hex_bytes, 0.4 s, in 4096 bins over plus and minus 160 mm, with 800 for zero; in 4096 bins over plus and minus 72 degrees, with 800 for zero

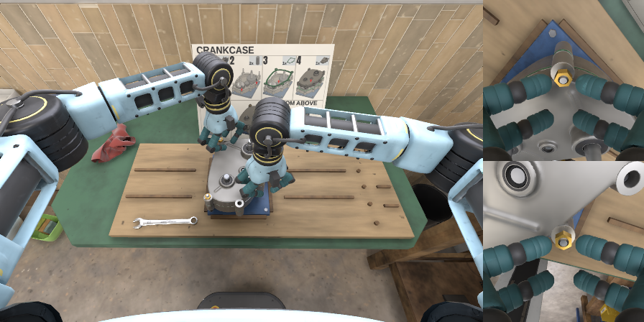R 55 496 259, 2 100 -5, 95 0 32, 18, tips 19 -17 109, 19 17 109, -19 17 109, -19 -16 109. L -47 494 398, 6 100 -6, 73 0 69, 18, tips 19 17 109, 19 -17 109, -19 -16 109, -19 16 109. Base. Head 0 55. Camera 605, 0 82 57, 100 0 0

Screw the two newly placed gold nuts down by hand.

8558BC8017AE7ED290D7B8008008008008008008008008008008008008578C27F378F801293D81800800800800800800800800800800800800800800800800800
